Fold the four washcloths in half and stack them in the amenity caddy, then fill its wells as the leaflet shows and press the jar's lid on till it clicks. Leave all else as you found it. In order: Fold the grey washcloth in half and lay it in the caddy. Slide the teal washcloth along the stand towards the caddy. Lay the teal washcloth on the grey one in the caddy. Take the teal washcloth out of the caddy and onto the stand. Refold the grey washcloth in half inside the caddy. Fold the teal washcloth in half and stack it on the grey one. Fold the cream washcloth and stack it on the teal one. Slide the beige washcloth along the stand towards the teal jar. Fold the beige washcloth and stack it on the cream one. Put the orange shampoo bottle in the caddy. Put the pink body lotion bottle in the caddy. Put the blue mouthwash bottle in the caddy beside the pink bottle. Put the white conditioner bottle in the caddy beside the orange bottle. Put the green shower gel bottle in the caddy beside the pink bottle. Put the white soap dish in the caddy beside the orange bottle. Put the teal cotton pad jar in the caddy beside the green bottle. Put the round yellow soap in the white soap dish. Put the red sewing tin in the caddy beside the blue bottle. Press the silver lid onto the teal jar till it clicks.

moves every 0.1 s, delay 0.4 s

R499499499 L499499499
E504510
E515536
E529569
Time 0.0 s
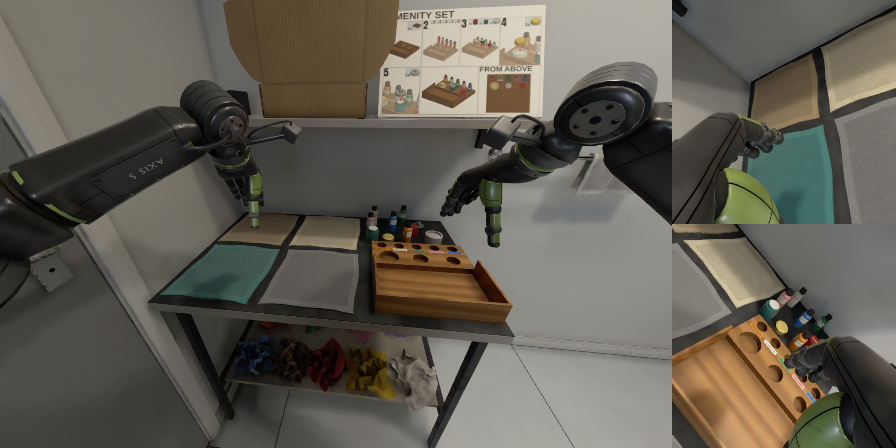C528 R559548341500600500475500597096t515488623i521606624m504606625r487607622l472604602e618543285 L455551360499600500525500403096t515512623i521394624m504394625r487393622l472396602e411530284 E487528

E540595
E544604
E538591
E526561
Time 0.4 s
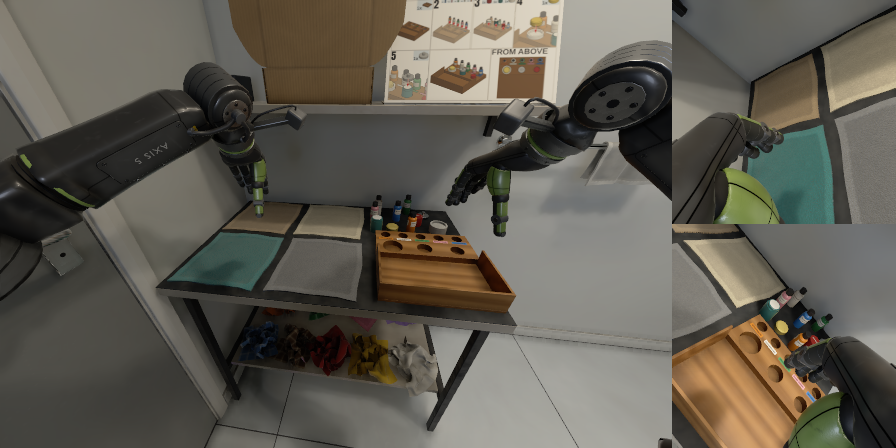C535 R565545339500600500480501598096t515488623i521606624m504606625r487607622l472604602e620540280 L462549364499600499519500402096t515512623i521394624m504394625r487393622l472396602e414527289 E489535

hold
hold
hold
hold
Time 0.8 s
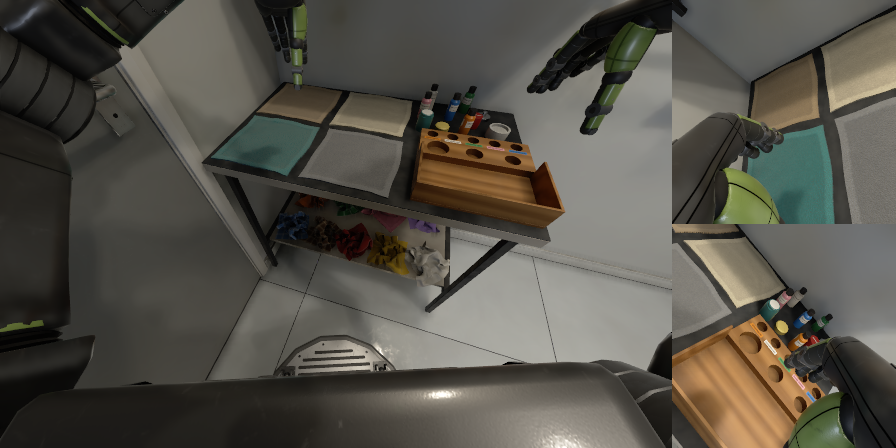C558 R582537332500600499497501600096t515488623i521606624m504606625r487607622l472604602e627532264 L485541373499600500503500400096t515512623i521394624m504394625r487393622l472396602e426519308 E499558

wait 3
R497498499 L497499498 B500499499
R494498499500499500500 L493499497500499500500 B501498497
R492499500 L490499496 B503497494
R489499501500498500500 L487499495500498500500 B504496492
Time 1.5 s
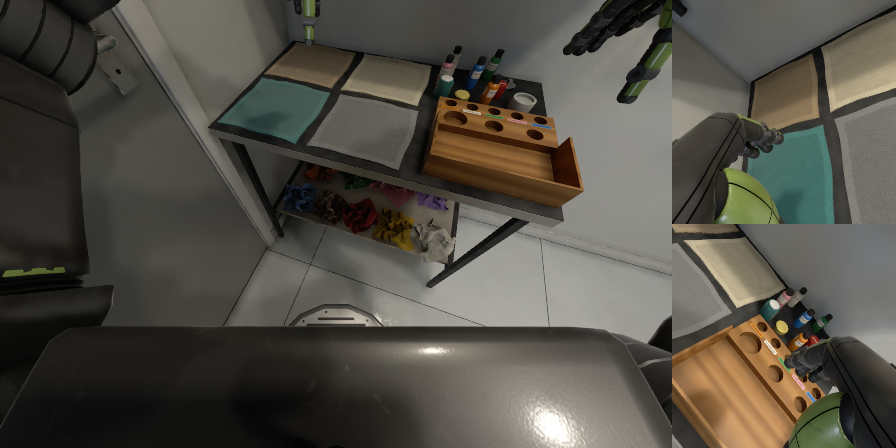C560 R584536331500600499499501600096t515488623i521606624m504606625r487607622l472604602e628532263 L488540374499600500501500400096t515512623i521394624m504394625r487393622l472396602e427519310 E500560

R486499502500498500500 L483499494 B504495490
R483499501500497500500 L479499492500497500500 B505494487
R481498500501497500500 L476498490500497500500 B506493485
R478498501501497500500 L474499489500497500500 B507492483
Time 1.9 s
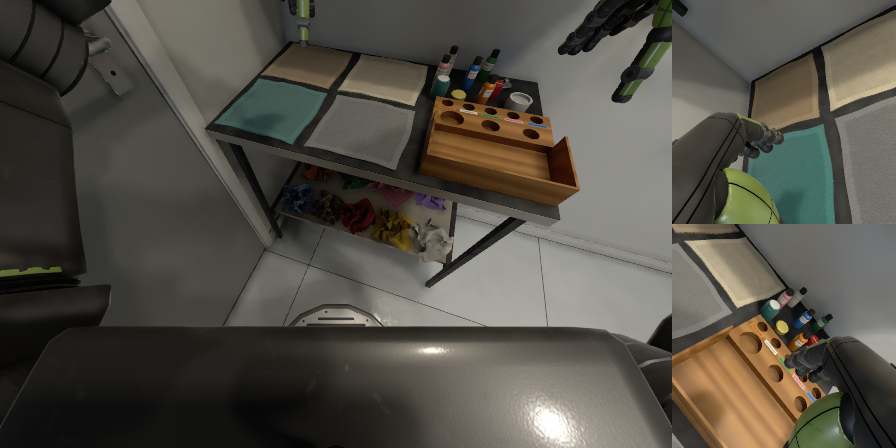C560 R581536331500600499497501600096t515488623i521606624m504606625r487607622l472604602e627531264 L484540373499600500503500400096t515512623i521394624m504394625r487393622l472396602e424519310 E500560

R476499502500496500500 L472499489500496500500 B507490482
R474499501500496500500 L470499487500496500500 B508490480
R473499500500496500500 L468499485500496500500 B508489479
R472499500500495500500 L467499484500495500500 B509489478
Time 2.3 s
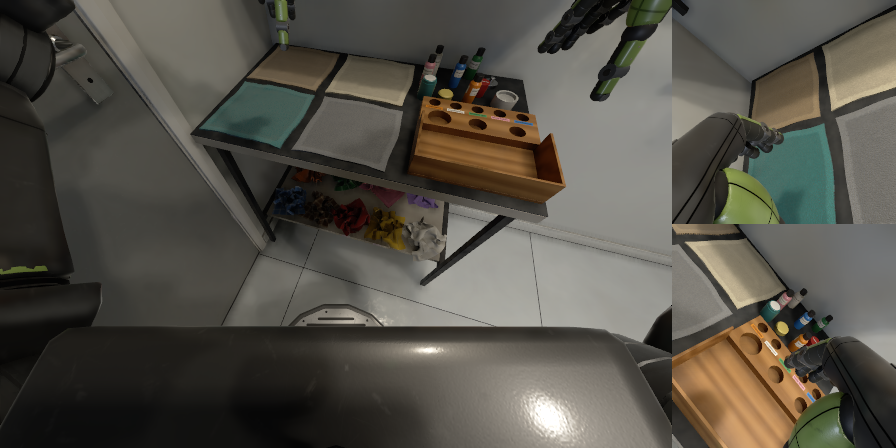C560 R574536332500600500493500600096t515488623i521606624m504606625r487607622l472604602e626529268 L475540370499600500507500400096t515512623i521394624m504394625r487393622l472396602e415520307 E500560

R471498500500495500500e490490513 L466499483500495500500 B509488478
R470498500500495500500 L465499482500496500500 B509488477
R470499499500495500500 L465499482499495500500 B509488476
R470499498500495500500 L466498481499495500500 B510488476
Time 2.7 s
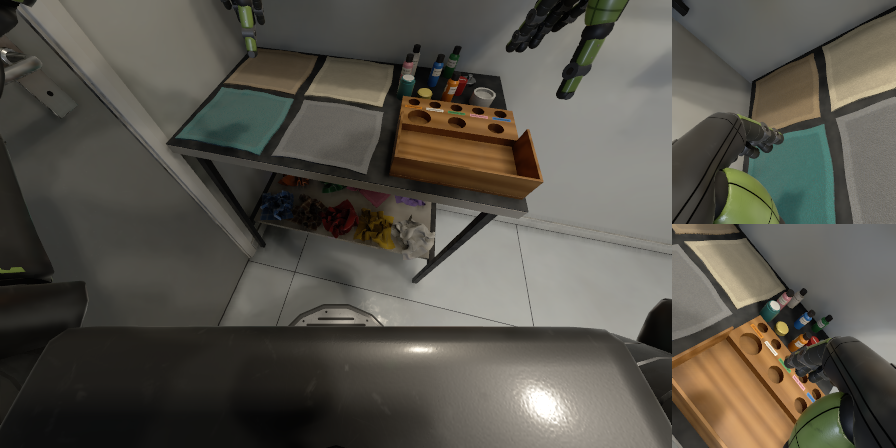C560 R563536333501600500486500599096t515488623i521606624m504606625r487607622l472604602e622527275 L462540364500600500514500401096t515512623i521394624m504394625r487393622l472396602e404521302 E500560

R470499498500495500500 L467499481500495500500 B510488477
R471499498500496501500 L468500481500496500500 B509488477
R473499496500496501500 L470499480500496500500 B508489478
R474498495501496500500 L471498480500496500500 B508490479
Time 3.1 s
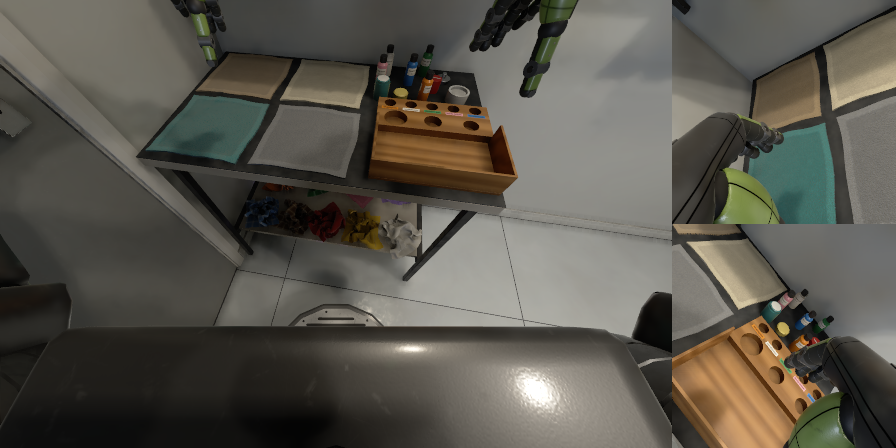C560 R550536332501600500479501598096t515488623i521606624m504606625r487607622l472604602e617522281 L447540356500600500521500402096t515512623i521394624m504394625r487393622l472396602e393523294 E500560

R475499496501496500500 L473499481499496501500 B508490480
R477499497500496500500e488492509 L476500483499496501500 B508491482
R481500497500496500500e489492507 L479499485500496500500 B507492484
R483499496500497500500 L481499486500497500500 B506492485
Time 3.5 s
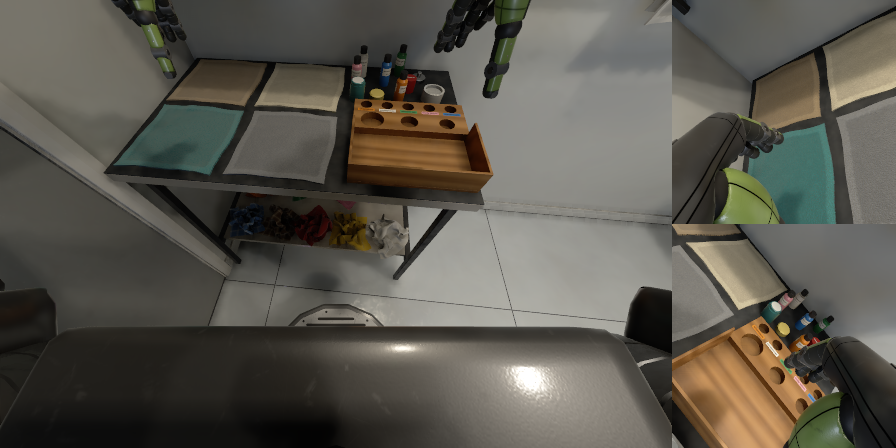C560 R538536331500600500472500596096t515488623i521606624m504606625r487607622l472604602e611519287 L434540348500600500527500404096t515512623i521394624m504394625r487393622l472396602e383526285 E500560

R485499495500498500500 L484499487500498500500 B505493487
R488498496500498501500 L488498489500498500500 B504495490
R490499498 L490498491 B503496492
R493499498500499500500 L493499493500499500500 B502497494
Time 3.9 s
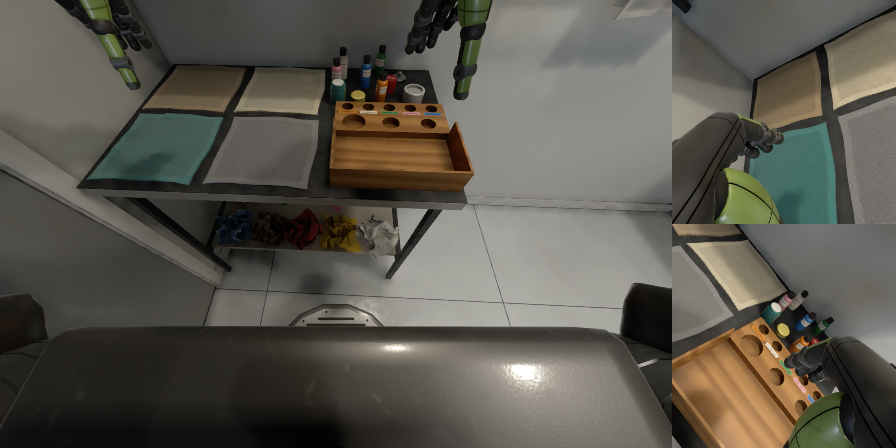C560 R529536330501600500467500595096t515488623i521606624m504606625r487607622l472604602e607516290 L424540341500600500532500405096t515512623i521394624m504394625r487393622l472396602e378528277 E500560

R497499498 L497499496 B501498497
L499499498
hold
R500499499
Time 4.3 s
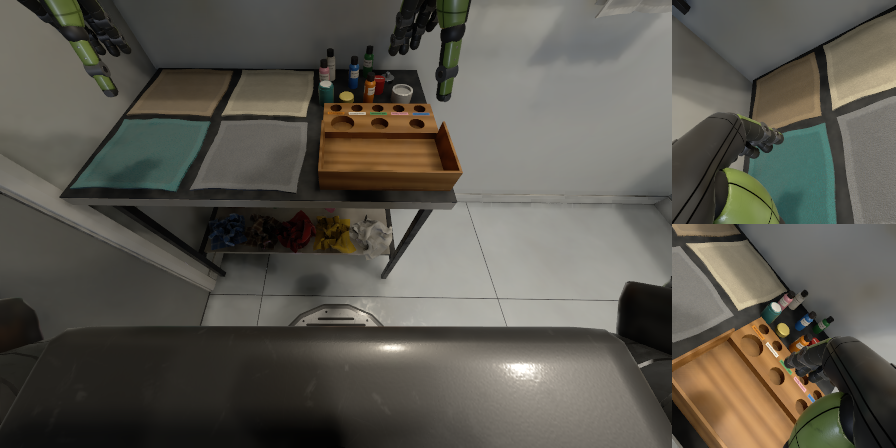C560 R525536329500600500465500594096t515488623i521606624m504606625r487607622l472604602e604515293 L420540338500600500534500406096t515512623i521394624m504394625r487393622l472396602e376529273 E500560

hold
hold
hold
E501494
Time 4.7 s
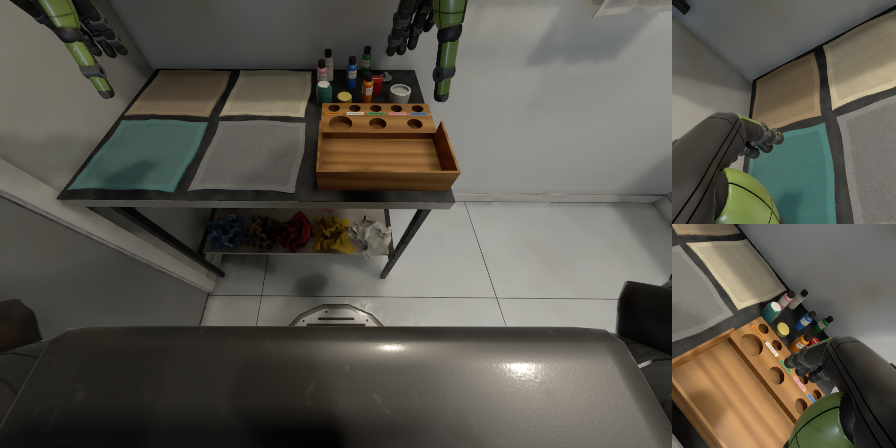C560 R525536329501600500465500594096t515488623i521606624m504606625r487607622l472604602e603515293 L419540338500600500534500406096t515512623i521394624m504394625r487393622l472396602e376530273 E500560

E508473
E518444
E526420
E528413
E523429
hold
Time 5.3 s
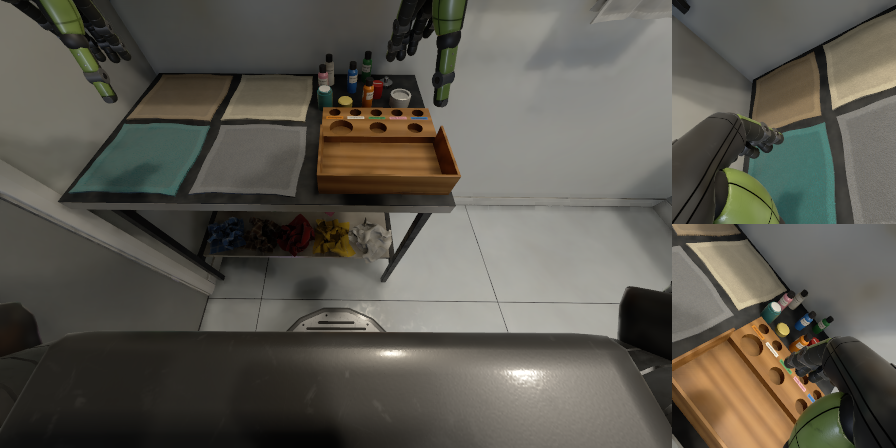C557 R526537328501600500467500594096t515488623i521606624m504606625r487607622l472604602e604516290 L421541338500600500533500406096t515512623i521394624m504394625r487393622l472396602e376530274 E501557

hold
hold
hold
hold
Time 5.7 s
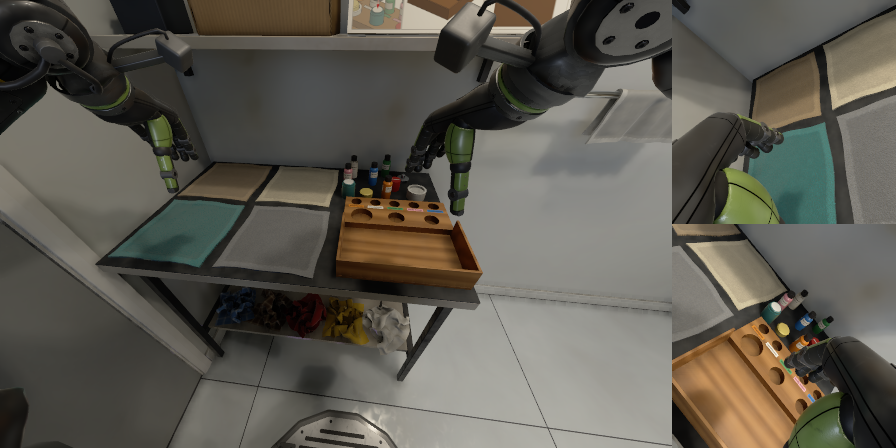C537 R536544320500600500477500597096t515488623i521606624m504606625r487607622l472604602e610523274 L433547341500600500522500403096t515512623i521394624m504394625r487393622l472396602e381537282 E507538

hold
hold
R492501505500501500500t500503501i500498501m500499500r500497500l500498501 L501500501500503500500t500497501i500502501m500501500r500503500l500502501
R483504511500502501500t500512503i500494502m500497501r500494500l500496502 L501501504500506499500t500488503i500506502m500503501r500506500l500504502
R475508518500503501500t500505501i500496501m500495500r500495500l500497502 L501504507500509499500t500495501i500504501m500505500r500505500l500503502
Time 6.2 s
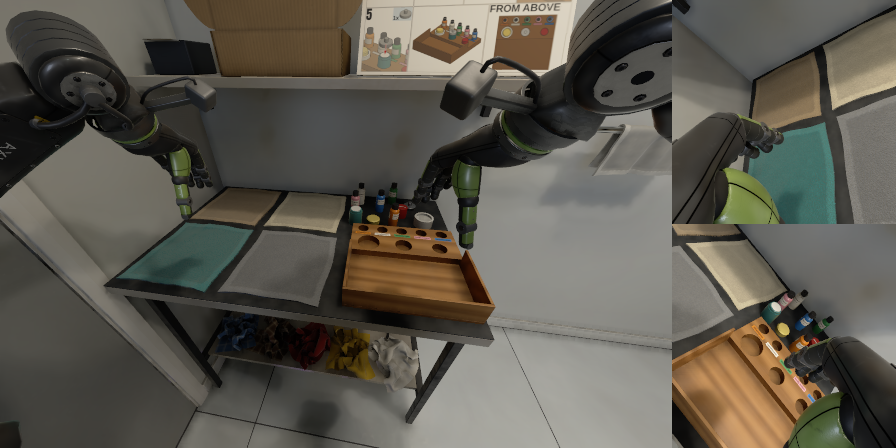C535 R537544319500600500478500598096t515488623i521606624m504606625r487607622l472604602e611524272 L434548342500600500521500402096t515512623i521394624m504394625r487393622l472396602e382538284 E508535

R470510521500504501500t500509501i500489501m500490500r500491500l500494503 L502507509500512499500t500495500i500511500m500510500r500510500l500506503
R468512522500504501500t500501499m500489499r500495500 L503509510501512499500t500499499m500511499r500505500
R470514521501503501500t500508500i500493499m500489500r500490500l501493503 L503510509501511499500t500492500i500507499m500511500r500510500l501507503
R472515520501503501500t500508500i500494499m500495500r500495500l501494503 L503512508500511499500t500495501i500497500m500501500r500505500
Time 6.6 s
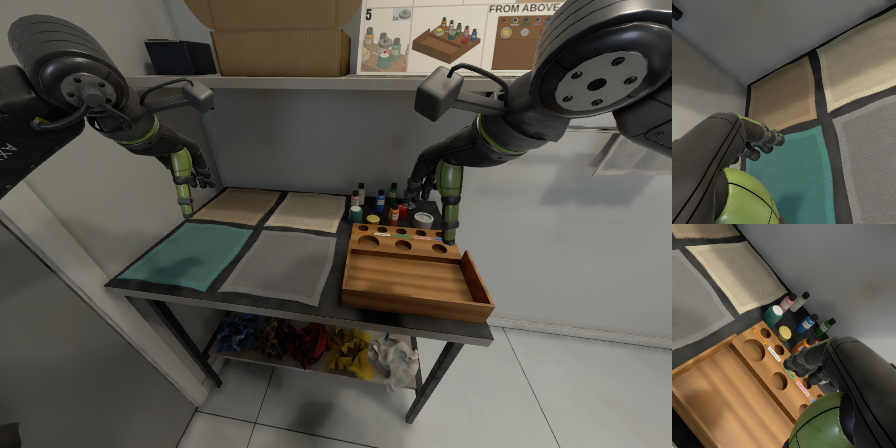C535 R531546323500600499481501598091t515496625i521601626m504604626r488602622l472601604e605523277 L435549343501600500513500401091t515504625i521399626m504396626r488398622l472399604e382539283 E508535

R473516519501503502500t500508499i500494499m500495500r500490500l500490503e475501516 L503513508500510499500t500488501i500503501m500502500r500507500l500505502
R474518518500503502500t500503500i500497500m500495500r500495500l500492502 L504515508501509499500t500497500i500504500m500505500r500504500l500508502
R476519517501503501500t500503500i500496500m500494500r500495500l500495501 L505516508501509499500t500493499i500509499m500511500r500505500l500510502
R477520516501502501500t500504500i500495500m500495500r500495500l500501499 L504517508500508499500t500494499i500508499m500510500r500505500
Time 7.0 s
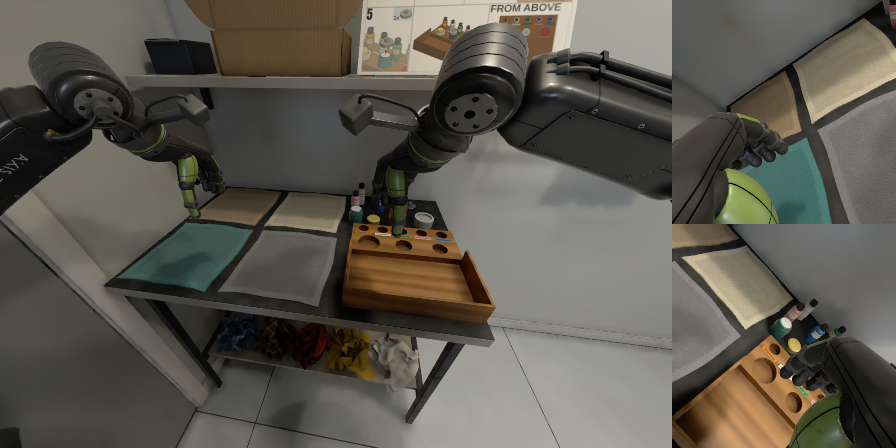C535 R517552333498600499486500599073t515502625i521591626m504591625r488592622l473594607e593523287 L436555348502600499496499400076t515499625i521407626m504408625r488408622l472406607e380543282 E508535

R478521515501502501500t500507500i500496500m500495500r500495500 L504518508500507499500t500492500i500509500m500505500r500505500l500505500
R479521514t500503500i500495500m500495500r500495500l499503498 L504520508500507499500t500497500i500505500m500505500r500505500
R480522514500501500500t500504500i500495500m500495500r500495500l499497498 L505520508500506500500t500497500i500505500m500505500r500505500l500503500
R482523513500502501500t500504500m500495500 L505521507501505500500t500497500i500503500m500504500r500505500
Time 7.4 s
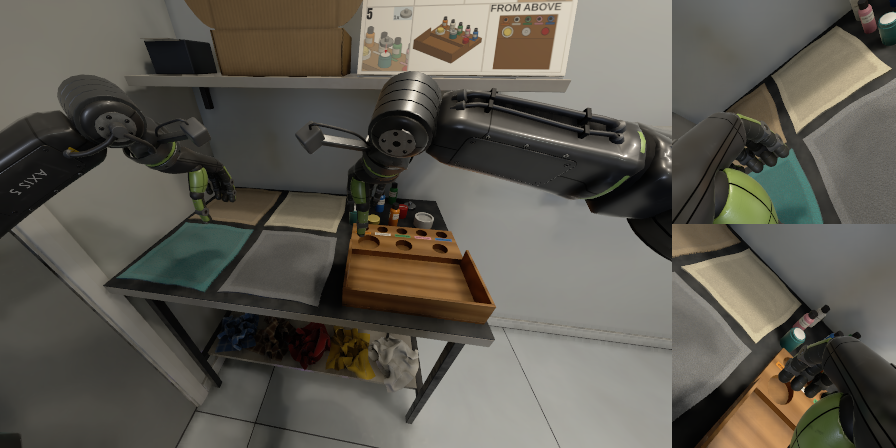C535 R506561341497600499490500600062t515508625i521585626m504585625r488585622l473583611e583525293 L437562352503600499482500402061t515491625i521415625m504416625r488414622l472416609e380546282 E508535

R483524512i500497500r500497500l499505499 L505521507501505500500m500502500r500504500
R484524511m500499500e482510508 L505522507500504500500t500494500i500503500m500502500
R485525510501500500500t500509499i500494499m500497499l500502500 L506523507500503499500t501487498i500508499m500504499
R486528509t500500499i500499500m500499500 L506526507500503500500t500499500i501500500m499500500
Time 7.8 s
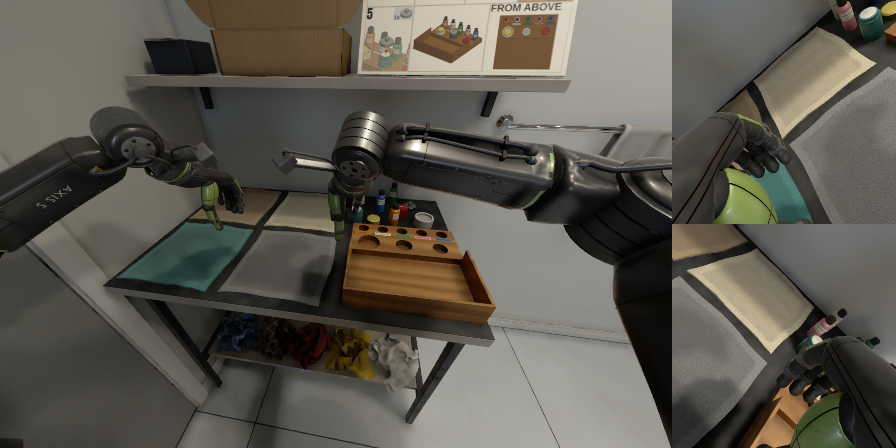C535 R497571347496600499493501600051t515513625i521579625m504579625r488579622l473579610e574530298 L439571356504600499473500404050t515486625i521421625m504422625r488420622l472419609e380549282 E508535

R487530508t499500500i500501500l500493499 L505529507500502500500i500498500m500499500
R490529506t500497500l500496499 L505529506501502500500
R493526504m500501500l500498499 L505526504t500503500
R495520503 L504520503
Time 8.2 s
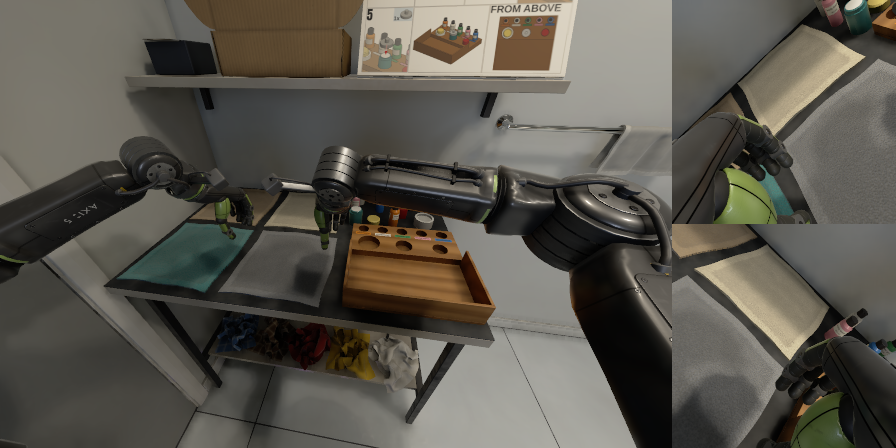C535 R490583352496600499493500600041t515519624i521574625m504576625r488578622l473584610e567536301 L441583359504600498468500405036t516477624i521427625m504425625r488422622l472420609e380553283 E508535

R497513502 L503513502
R498506500 L502506500500500500500
R500501499
hold
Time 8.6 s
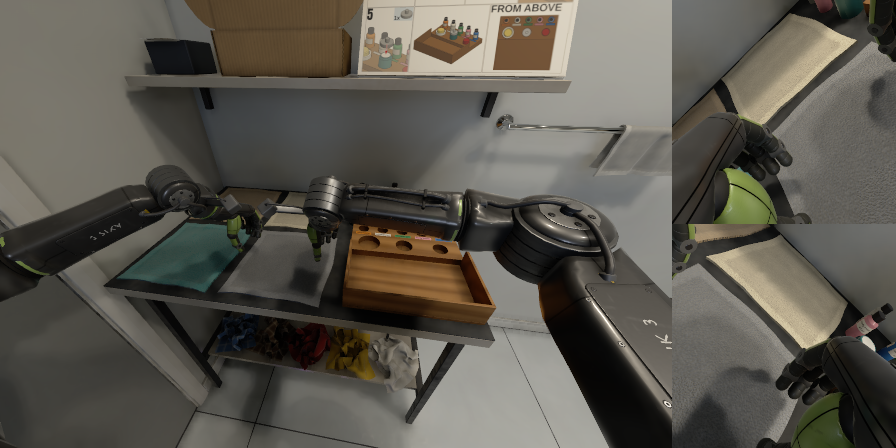C535 R486594355496600499493500600046t515516624i521577625m504577625r488578622l473580609e563543303 L443594361504600499466500406045t515483625i521423625m504423625r488422622l472420609e381556283 E508535

hold
hold
hold
R501498499 L501498499
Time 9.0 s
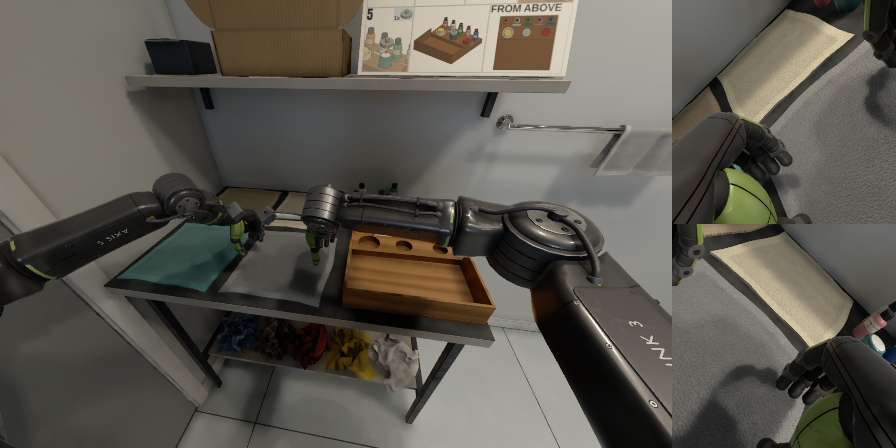C535 R486596355496600500493500600046t515516624i521577625m504578625r488578622l473580609e562544303 L443596362504600499466500406045t515483624i521423625m504423625r488422622l472420609e381557284 E508535

R501497498
L502497499
R501498499
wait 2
R501503499 L500503499
R501508499e499501500 L500508499
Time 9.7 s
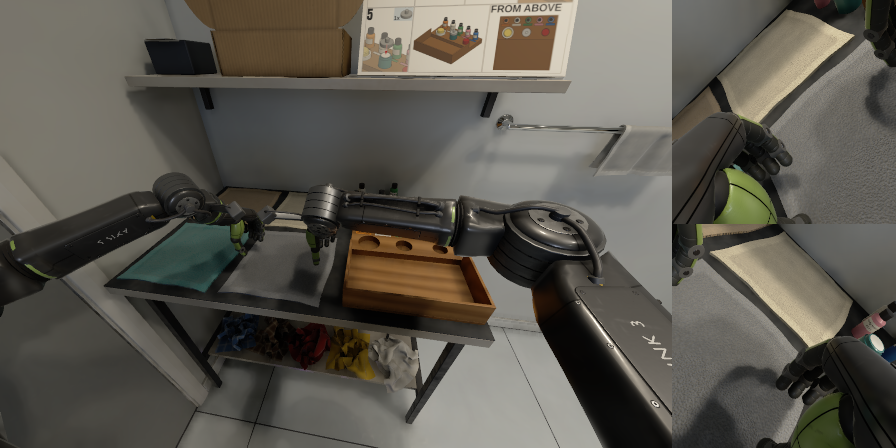C535 R486596355495600500493500600046t515516624i521577625m504578625r488578622l473580609e562544303 L443596362504600499466500406045t515483624i521423625m504423625r488422622l472420609e381557284 E508535

R501514499 L501514499e499500499
R500515499 L501515499e499502498
R500512499 L501511499e500503500
R501508499 L501508499
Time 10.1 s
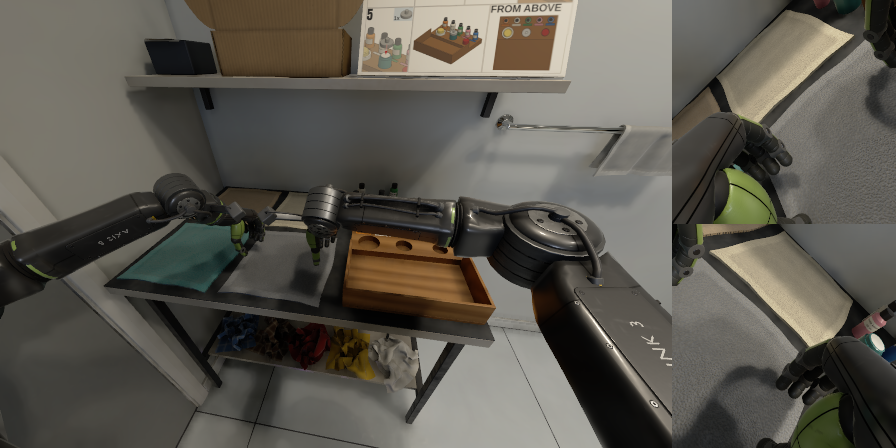C535 R486598355495600500493500600046t515516624i521577625m504578625r488578622l473580609e562544303 L443598362504600499466500406045t515483624i521423625m504423625r488422622l472420609e381557284 E508535

hold
hold
hold
hold
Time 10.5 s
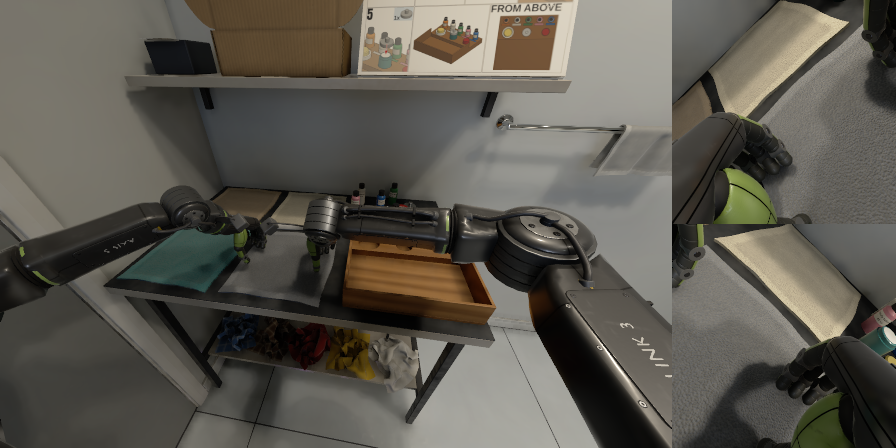C535 R486603355495600499493500600046t515516624i521577625m504578625r488578622l473580609e562546303 L443603362504600498466500406045t515483624i521423625m504423625r488422622l472420609e380557283 E508535

R501501499 L500501499
R501503499 L500502499
R501503499 L501503499
R501502499 L501502499
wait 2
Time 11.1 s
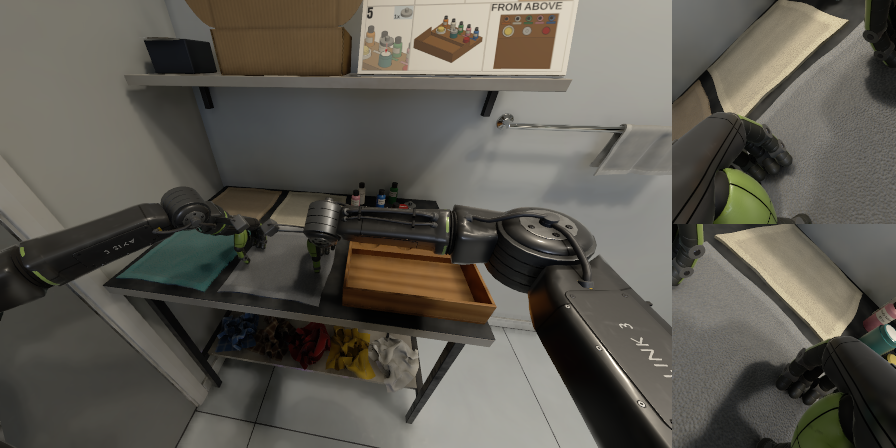C535 R486604355495600500493500600046t515516624i521577625m504578625r488578622l473580609e562547303 L443604362504600499466500406045t515483624i521423625m504423625r488422622l472420609e380558283 E508535

R501500499
hold
L501499499
Rt500500501 L501501499
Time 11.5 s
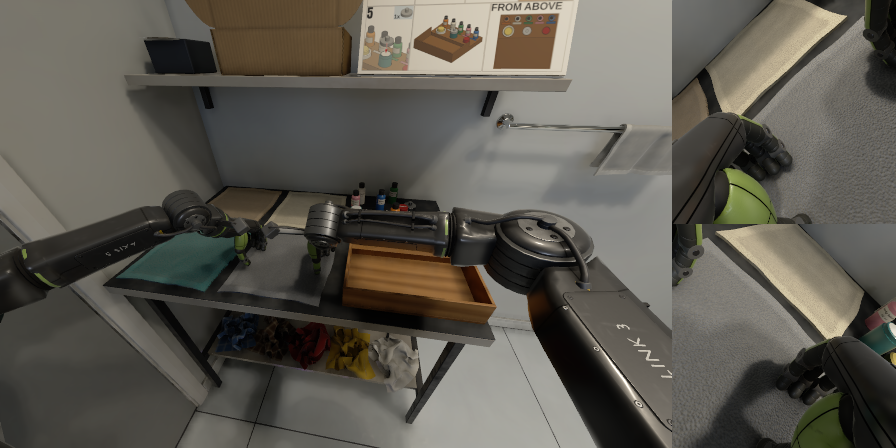C535 R486605355495600500493500600046t515516624i521577625m504578625r488578622l473580609e562547303 L443605362504600499466500406045t515483624i521423625m504423625r488422622l472420609e380558283 E508535

R500500499 L501502499
Rm500499501
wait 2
R501501499 L500501499
hold
Rm499500500 L501501499
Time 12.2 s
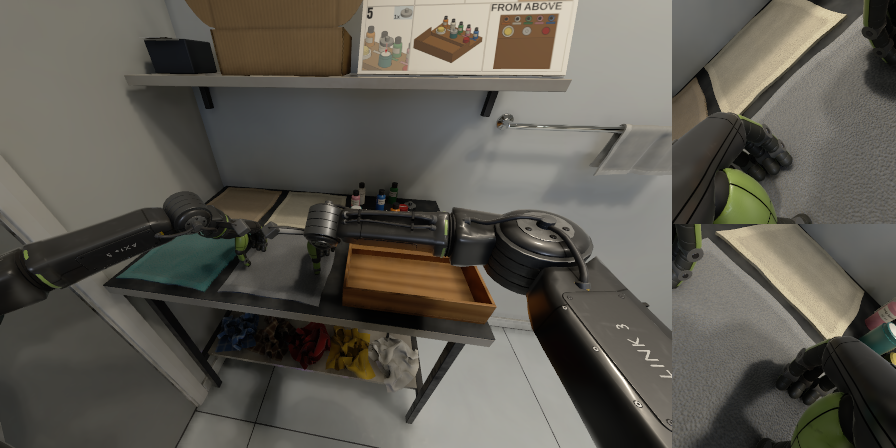C535 R486604355495600500493500600046t515517625i521577625m504577626r488578622l473580609e562547304 L443605362504600499466500406046t515483624i521423625m504423625r488422622l472420609e380558283 E508535

Rt500500499
hold
Rt500499499
Rm500499500r500496500l500496500 Lr500504500l500504500
Rt501510499i500495499m500497499r500494500l500493500 Lt500490499i500505500m500502500r500506500l500506500
Rt501521497i500490499m500494499 Lt501480496i500510499m500505499
Rt503531492i500484497m500491498 Lt502470492i500515497m500508498
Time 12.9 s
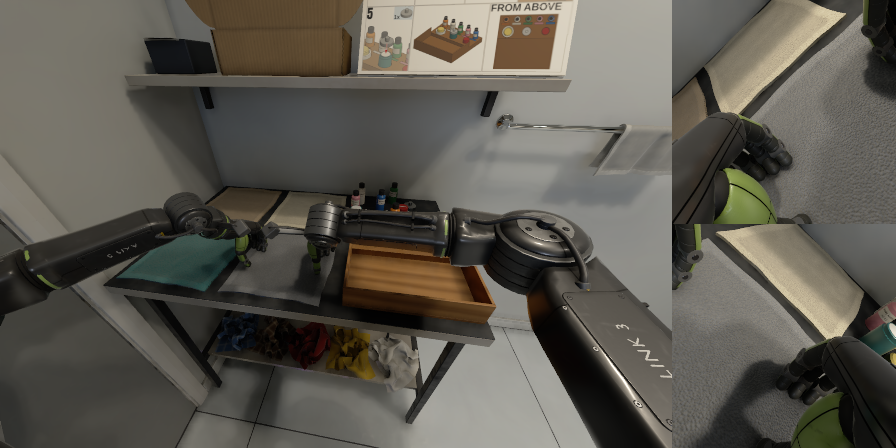C535 R486605355495600500493500600046t515516624i521577625m504577626r488578622l473580609e562548304 L443606362504600499466500406046t515483624i521423625m504423625r488422622l472420609e380558283 E508535

Rt502527492i500485497m501490498r500497500l500497500 Lt503472491i500515496m500510498r500504500l500504500
R501500498499500500500t502519493i500487497m501489498r500494500l500495500 L500500499499500500500t502481493i500512497m500510498r500505500l500505500
Rt500509497i500492498m500490498r500493500l500493500 Lt501491497i500508498m500509499r500506500l500507500
Rt500505499m500492499r500493500l500493500 Lt500496499i499507499m500507499r500506500l500506500
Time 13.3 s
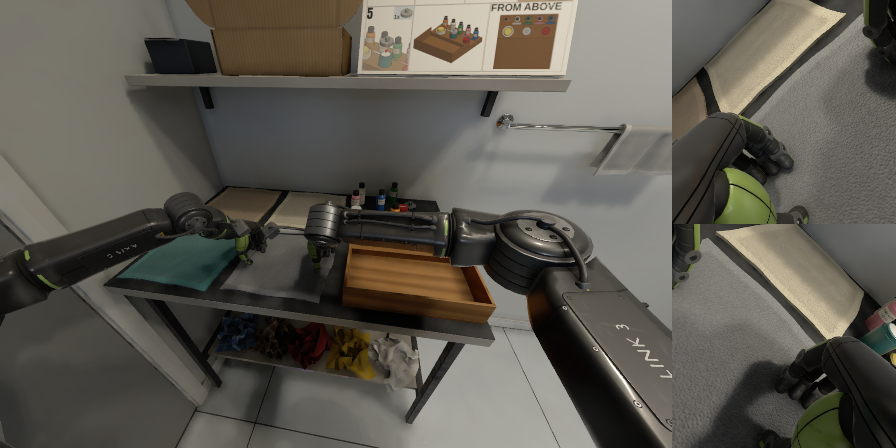C535 R486605355495600500493500600023t516534621i521569624m504574625r488572622l473574609e562548303 L443606362504600499466500406023t516466621i521432624m504426624r488428622l472426609e380558283 E508535

Rt499500501i499495499m500495500r500494500l500495500 Lt499500501i499505499m500504500r500506500l500505500
Rt499496503i500497500m500497501r500495500l500496500 Lt499504503i500503500m500502501r500506500l500504500
Rt499493504i500499501m500498501l500497500 Lt499507504i500501500m500500501l500503500
R500500499t499492504r500497500l500497500 Lt499508504i500499501m500500501r500504500l500503500
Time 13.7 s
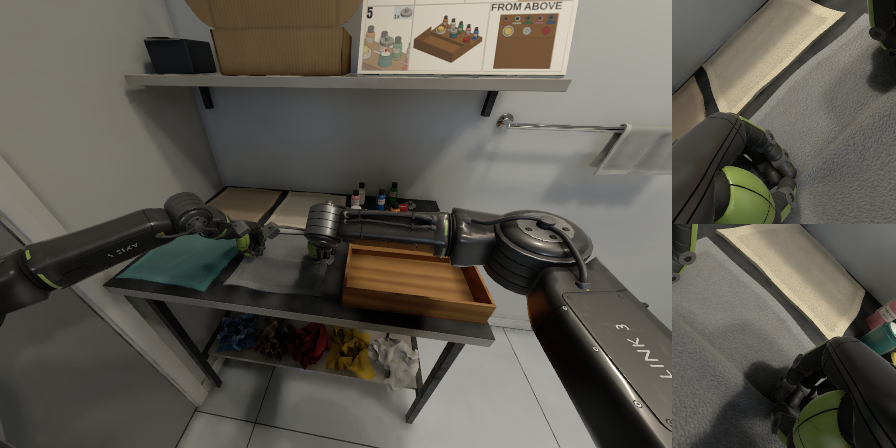C535 R486605355496600499493501600001t517547618i521561623m504564623r488566622l472567609e562548303 L443606362504600498466500406000t518452617i521439623m504436623r488433622l472432610e380558283 E508535

Rt499492503r500497500l500497500 Lt499509504l500503500
Rt499494502i500501501r500497500 L501501499t499508503i500498502m500500501r500502500
Rt499495501l500498500 Lt500506502i500498501
Ri500502501 Lr500502500
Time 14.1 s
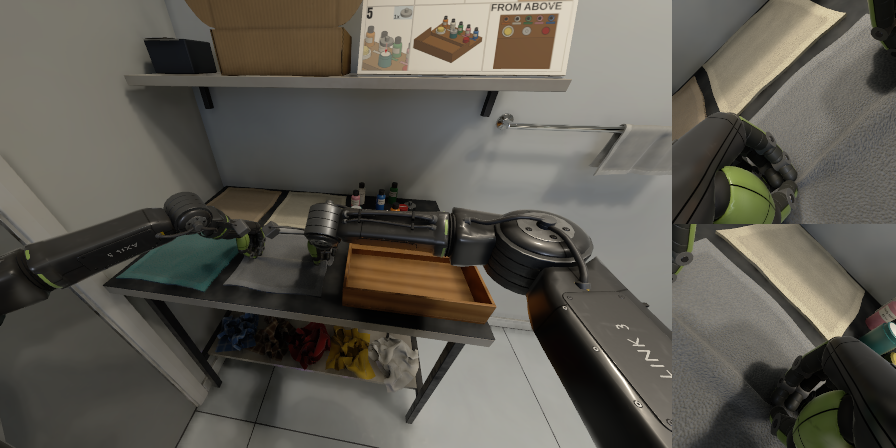C535 R486605355496600499493500600005t516541621i521560624m504563625r488561622l472562609e562548304 L443606362504600498466500406003t516457620i521441623m504437624r488439622l472437610e380558283 E508535

Rt500497501 Lt500503501m500500501l500501500
Rt500497501 Lt500503501
hold
R501500501 L501500501t500503501
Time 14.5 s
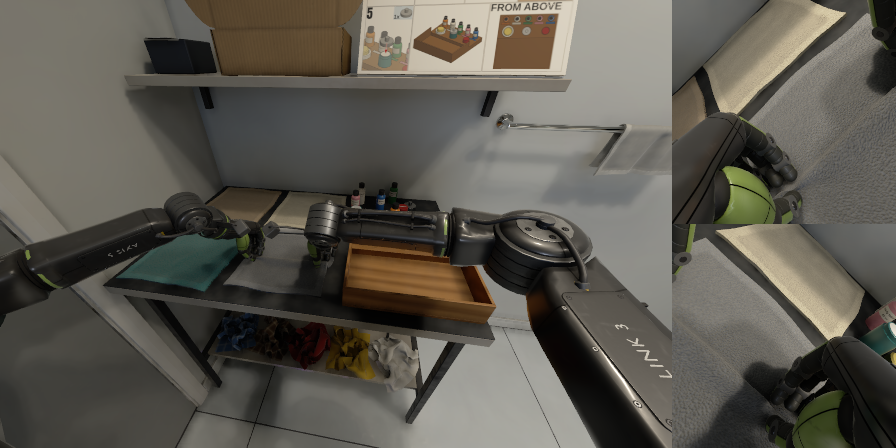C535 R486605355496600499493500600012t515535623i521561625m504563625r488558622l472559609e562548304 L443606362504600498466500406011t516464623i520439624m504437624r488441622l472439609e380558283 E508535

R501500503t500498501 L501500503
R501500504m500500501 L501500504
R501500504r500499500 L501500505
R502500505m500501501l500499500 L502500505l501501500
R502501505m500501501 L502500505t499500500
R502501505r500499500 L501500506
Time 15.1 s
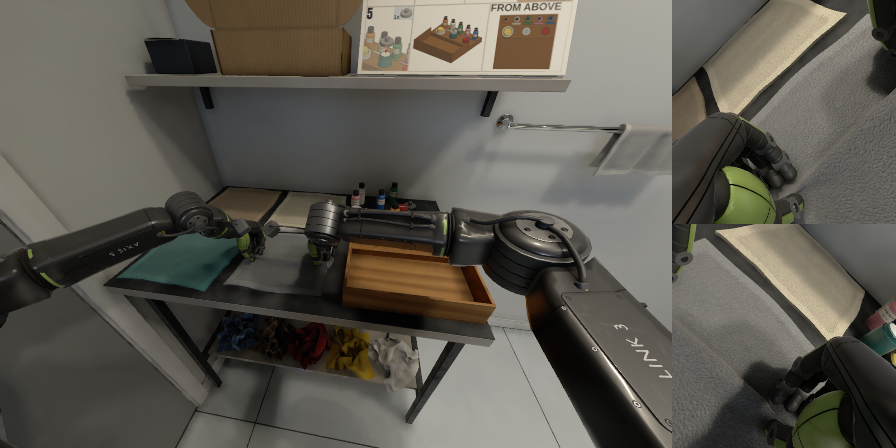C535 R486605356495600499493501600014t515532624i521561625m504561624r488558622l472559609e562548304 L443606363504600498466499406013t516467624i521439624m504439624r488442622l472440609e381559285 E508535

R502500505m500501501 L501500505
hold
hold
hold
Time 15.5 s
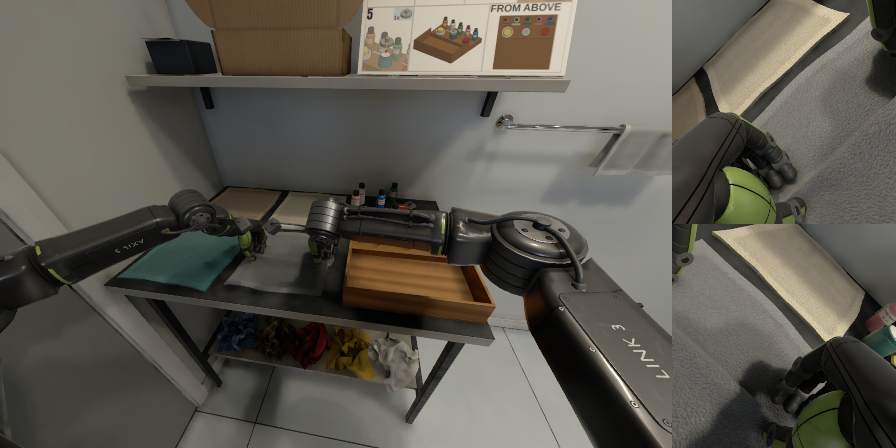C535 R486605358495600499493501600016t515530625i521561625m504560625r488557622l472559609e561548304 L444606365504600498466499406016t516470625i520439624m504439624r488442622l473441609e382559286 E508535

Ll500499500
Rm500502500r500503500l500503500 Lt499498500i500498501r500498500l500497500
Rt499500499i500502500m500504500r500507500l500506500 Lt499499500m500497501r500495500l500494500
Ri500503501r500508500l500508500 Lt499500500i501497501r500493500l500493500
Rm500504501 Lt499500499m500496501
Ri500503501m499504501 Lt499499499
